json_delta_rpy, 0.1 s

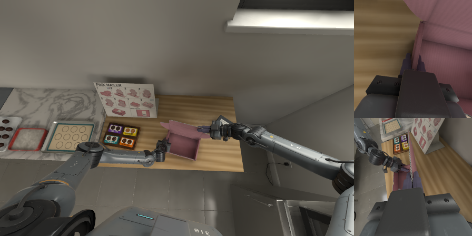R 442 -79 272, 3 87 -50, 100 -5 -3, 6. L 380 129 31, 60 0 -80, -3 -100 -2, 15. Base. Head 12 69. Camera 215 12 974, 36 8 -93, 21 -98 0

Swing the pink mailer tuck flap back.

{"right": {"position": {"x": 1.4, "y": 0.4, "z": -0.9}, "rotation": {"roll": -0.1, "pitch": -2.2, "yaw": 0.0}, "grip": 0.05}, "left": {"grip": 0.13}}
